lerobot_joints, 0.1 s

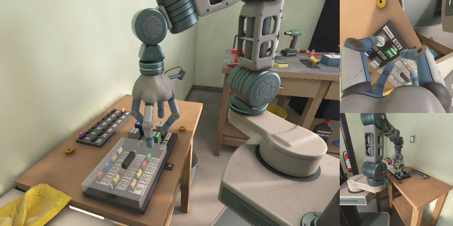R joints 20 -82 0 116 -1 65 -64, 358 218 99, -1 0 -100, -61 79 1, 125, tips 0 -71 157, 25 0 157, 0 73 158, -25 0 156. Torso joints 529. Base. Camera 19 482 387, 63 -60 -50, -69 -72 -2
{"j1.pos": 19.7, "j2.pos": -81.8, "j3.pos": 0.0, "j4.pos": 115.7, "j5.pos": -1.1, "j6.pos": 64.5, "j7.pos": -64.3, "grip.pos": 78, "thumb_x.pos": 0.0, "thumb_y.pos": -71.3, "thumb_z.pos": 157.5, "index_x.pos": 24.9, "index_y.pos": 0.0, "index_z.pos": 156.6, "middle_x.pos": 0.0, "middle_y.pos": 72.9, "middle_z.pos": 157.9, "ring_x.pos": -24.8, "ring_y.pos": 0.0, "ring_z.pos": 156.5, "t1.pos": 528.5, "forward.pos": 0.0, "left.pos": 0.0, "turn_left.pos": 0.0}

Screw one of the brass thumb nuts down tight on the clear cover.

{"j1.pos": 27.0, "j2.pos": -82.3, "j3.pos": -5.8, "j4.pos": 122.3, "j5.pos": 0.2, "j6.pos": 64.1, "j7.pos": -77.2, "grip.pos": 67, "thumb_x.pos": 0.0, "thumb_y.pos": -59.5, "thumb_z.pos": 157.0, "index_x.pos": 27.4, "index_y.pos": 0.0, "index_z.pos": 157.3, "middle_x.pos": 0.0, "middle_y.pos": 62.7, "middle_z.pos": 157.5, "ring_x.pos": -27.3, "ring_y.pos": 0.0, "ring_z.pos": 157.2, "t1.pos": 528.5, "forward.pos": 0.0, "left.pos": 0.0, "turn_left.pos": 0.0}
